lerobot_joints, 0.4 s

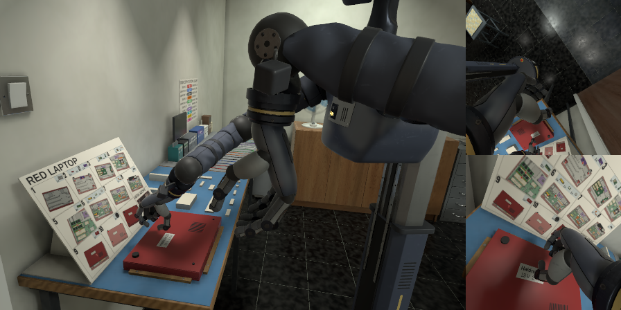R joints 57 9 -82 67 21 -77 90, 623 -36 59, 0 1 -100, 91 -40 0, 15, tips 17 25 106, 17 68 107, 6 43 74, -10 40 66, -21 40 59. L joints 74 80 -62 118 92 -99 -158, 444 380 331, 62 -16 -77, 74 -21 64, 31, tips 15 -24 124, 21 -70 125, 4 -69 125, -12 -69 122, -28 -72 110. Torso joints 797. Base. Camera 484 724 522, -11 -95 -29, -99 10 4
{"right_j1.pos": 57.0, "right_j2.pos": 9.3, "right_j3.pos": -81.8, "right_j4.pos": 67.4, "right_j5.pos": 21.2, "right_j6.pos": -76.8, "right_j7.pos": 90.5, "right_grip.pos": 16, "right_thumb_x.pos": 16.8, "right_thumb_y.pos": 25.4, "right_thumb_z.pos": 106.1, "right_index_x.pos": 17.2, "right_index_y.pos": 68.0, "right_index_z.pos": 107.2, "right_middle_x.pos": 6.4, "right_middle_y.pos": 43.4, "right_middle_z.pos": 74.1, "right_ring_x.pos": -10.1, "right_ring_y.pos": 40.1, "right_ring_z.pos": 65.8, "right_little_x.pos": -21.3, "right_little_y.pos": 39.6, "right_little_z.pos": 58.9, "left_j1.pos": 73.8, "left_j2.pos": 80.0, "left_j3.pos": -62.2, "left_j4.pos": 118.4, "left_j5.pos": 91.6, "left_j6.pos": -99.1, "left_j7.pos": -157.5, "left_grip.pos": 32, "left_thumb_x.pos": 14.7, "left_thumb_y.pos": -23.8, "left_thumb_z.pos": 124.1, "left_index_x.pos": 21.2, "left_index_y.pos": -69.5, "left_index_z.pos": 125.3, "left_middle_x.pos": 4.3, "left_middle_y.pos": -69.1, "left_middle_z.pos": 125.1, "left_ring_x.pos": -12.1, "left_ring_y.pos": -69.4, "left_ring_z.pos": 121.9, "left_little_x.pos": -27.8, "left_little_y.pos": -71.8, "left_little_z.pos": 109.6, "t1.pos": 797.2, "forward.pos": 0.0, "left.pos": 0.0, "turn_left.pos": 0.0}

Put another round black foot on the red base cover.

{"right_j1.pos": 53.7, "right_j2.pos": 23.3, "right_j3.pos": -80.3, "right_j4.pos": 84.7, "right_j5.pos": 20.8, "right_j6.pos": -86.7, "right_j7.pos": 99.7, "right_grip.pos": 16, "right_thumb_x.pos": 16.6, "right_thumb_y.pos": 25.5, "right_thumb_z.pos": 106.1, "right_index_x.pos": 16.6, "right_index_y.pos": 68.0, "right_index_z.pos": 107.1, "right_middle_x.pos": 6.4, "right_middle_y.pos": 43.4, "right_middle_z.pos": 74.2, "right_ring_x.pos": -10.2, "right_ring_y.pos": 39.8, "right_ring_z.pos": 65.6, "right_little_x.pos": -21.4, "right_little_y.pos": 38.6, "right_little_z.pos": 59.7, "left_j1.pos": 73.8, "left_j2.pos": 80.0, "left_j3.pos": -62.2, "left_j4.pos": 118.4, "left_j5.pos": 91.6, "left_j6.pos": -99.1, "left_j7.pos": -157.5, "left_grip.pos": 32, "left_thumb_x.pos": 14.6, "left_thumb_y.pos": -23.7, "left_thumb_z.pos": 124.2, "left_index_x.pos": 21.3, "left_index_y.pos": -69.6, "left_index_z.pos": 125.3, "left_middle_x.pos": 4.3, "left_middle_y.pos": -69.0, "left_middle_z.pos": 125.2, "left_ring_x.pos": -12.7, "left_ring_y.pos": -68.8, "left_ring_z.pos": 121.7, "left_little_x.pos": -28.1, "left_little_y.pos": -71.4, "left_little_z.pos": 108.9, "t1.pos": 797.3, "forward.pos": 0.0, "left.pos": 0.0, "turn_left.pos": 0.0}
